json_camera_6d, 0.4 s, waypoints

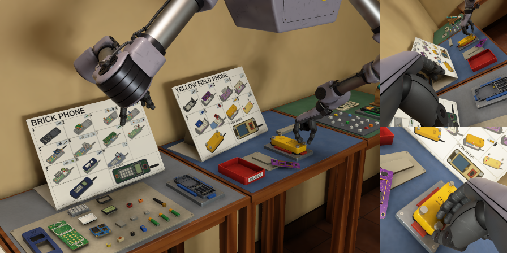R 436 52 1785, 3 94 35, -80 -19 57, 19, tips 15 30 125, 22 64 126, 5 64 125, -11 40 66, -27 38 59. L -162 -40 1423, 16 88 46, -64 45 -63, 96, tips 15 12 123, 26 -105 124, 5 -106 125, -16 -106 122, -40 -102 103. Base. Camera 767, -3 -93 -36
{"right": {"position": [0.436, 0.052, 1.785], "rotation": [-0.595, 0.297, -0.746, -0.803, -0.187, 0.566], "gripper": 0.019, "thumb": [0.015, 0.030, 0.125], "index": [0.022, 0.064, 0.126], "middle": [0.005, 0.064, 0.125], "ring": [-0.011, 0.040, 0.066], "little": [-0.027, 0.038, 0.059]}, "left": {"position": [-0.162, -0.040, 1.423], "rotation": [0.753, 0.187, -0.631, -0.637, 0.447, -0.628], "gripper": 0.096, "thumb": [0.015, 0.012, 0.123], "index": [0.026, -0.105, 0.124], "middle": [0.005, -0.106, 0.125], "ring": [-0.016, -0.106, 0.122], "little": [-0.040, -0.102, 0.103]}, "base": [0.000, 0.000, 0.000]}

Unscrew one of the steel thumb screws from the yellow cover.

{"right": {"position": [0.434, 0.052, 1.785], "rotation": [-0.913, 0.168, -0.372, -0.407, -0.316, 0.857], "gripper": 0.019, "thumb": [0.015, 0.030, 0.125], "index": [0.022, 0.064, 0.126], "middle": [0.005, 0.064, 0.125], "ring": [-0.012, 0.040, 0.065], "little": [-0.027, 0.038, 0.059]}, "left": {"position": [-0.162, -0.040, 1.423], "rotation": [0.753, 0.187, -0.631, -0.637, 0.446, -0.628], "gripper": 0.096, "thumb": [0.015, 0.012, 0.123], "index": [0.026, -0.105, 0.124], "middle": [0.005, -0.106, 0.125], "ring": [-0.016, -0.106, 0.122], "little": [-0.040, -0.102, 0.103]}, "base": [0.000, 0.000, 0.000]}
